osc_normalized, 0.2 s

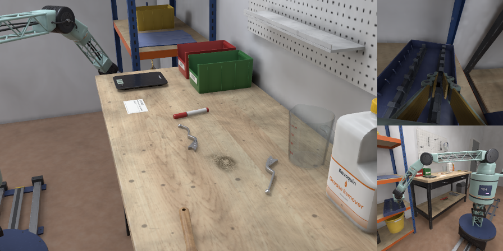R 228 -1104 62, -49 -57 -66, -77 64 0, 16. Base. Camera -1499 206 970, 67 -60 -43, -68 -74 -2

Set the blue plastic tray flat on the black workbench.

[0.188, 0.176, 0.141, 0.005, -0.001, 0.005, 1.00, 0.000, 0.000, 0.000]
